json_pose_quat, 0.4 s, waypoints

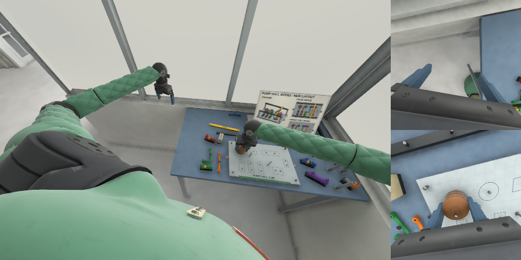R 630 2 40, 0 0 -100, 38 -93 0, 52. L 658 589 170, 0 0 -100, 0 -100 0, 110. Base. Camera 129 43 753, 54 31 -78, 50 -86 0
{"right": {"position": [0.630, 0.002, 0.040], "rotation": [0.001, 0.981, 0.194, -0.001], "gripper": 0.052}, "left": {"position": [0.658, 0.589, 0.170], "rotation": [0.001, 1.000, -0.001, -0.001], "gripper": 0.110}, "base": [0.000, 0.000, 0.000]}

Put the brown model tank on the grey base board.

{"right": {"position": [0.630, 0.002, 0.039], "rotation": [-0.001, 0.981, 0.194, 0.000], "gripper": 0.064}, "left": {"rotation": [0.000, 1.000, -0.001, -0.001]}}
